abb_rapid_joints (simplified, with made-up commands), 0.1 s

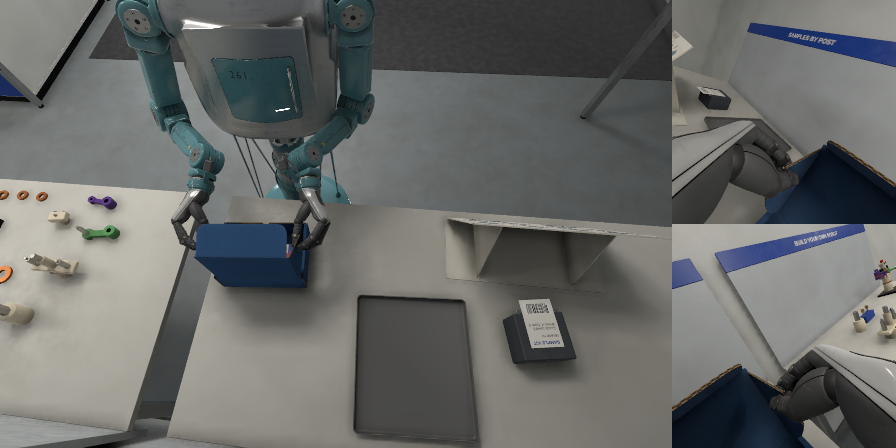R joints 6 17 -36 115 -43 -58 135, 506 -128 1014, 80 49 -34, 52 -85 1, 0, tips 16 40 124, 21 54 125, 4 53 124. L joints 0 4 -27 114 -46 -50 124, 505 111 1014, 80 -49 -34, -52 -85 0, 0, tips 17 -40 124, 21 -54 125, 4 -53 124. Torso joints 404. Base. Camera 834 243 1791, -44 -5 -90, -2 100 -5
T_ROB_R: MoveAbsJ [6.1,16.6,-35.7,115.1,-42.9,-57.6,135.3], v10, fine, tool0;
T_ROB_R: g_MoveTo 0.0;
T_ROB_R: Set_thumb [16.0,40.2,123.9];
T_ROB_R: Set_index [20.7,54.2,125.2];
T_ROB_R: Set_middle [4.4,53.1,124.0];
T_ROB_L: MoveAbsJ [0.2,3.9,-27.5,114.0,-45.7,-49.5,124.1], v10, fine, tool0;
T_ROB_L: g_MoveTo 0.0;
T_ROB_L: Set_thumb [16.6,-40.1,124.1];
T_ROB_L: Set_index [20.6,-53.8,125.0];
T_ROB_L: Set_middle [4.1,-52.7,124.1];
Set_torso [404.0];
Set_base [0.0,0.0,0.0];

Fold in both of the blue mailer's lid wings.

T_ROB_R: MoveAbsJ [6.0,14.0,-36.4,114.2,-45.4,-59.1,135.8], v150, fine, tool0;
T_ROB_R: Set_thumb [16.2,57.6,116.8];
T_ROB_R: Set_index [20.1,41.8,120.0];
T_ROB_R: Set_middle [4.7,47.5,121.2];
T_ROB_L: MoveAbsJ [0.7,2.4,-28.7,113.1,-48.3,-50.9,125.6], v60, fine, tool0;
T_ROB_L: Set_thumb [17.3,-58.0,116.2];
T_ROB_L: Set_index [20.1,-42.4,120.8];
T_ROB_L: Set_middle [4.5,-48.0,121.8];
Set_base [0.0,0.1,0.0];
